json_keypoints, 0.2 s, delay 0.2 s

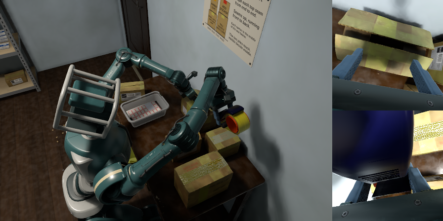R 556 -149 1090, 11 -41 -91, -99 -5 -9, 58. L 582 150 943, 50 0 -87, 4 -100 3, 86. Base. Camera 43 -683 1895, 28 63 -73, 91 -42 -2
{"right": {"points": [543.2, -100.1, 1199.2, 594.5, -147.4, 1094.1, 517.3, -151.1, 1086.8]}, "left": {"points": [522.7, 150.2, 1046.7, 584.5, 96.7, 944.1, 580.1, 202.8, 941.1]}, "base": [0.0, 0.0, 0.000]}

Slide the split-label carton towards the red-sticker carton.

{"right": {"points": [541.5, -66.5, 1161.4, 567.8, -120.0, 1051.9, 509.9, -86.0, 1042.4]}, "left": {"points": [535.0, 146.3, 1052.3, 565.3, 104.5, 939.1, 537.6, 163.6, 929.1]}, "base": [-0.2, 0.1, 0.000]}
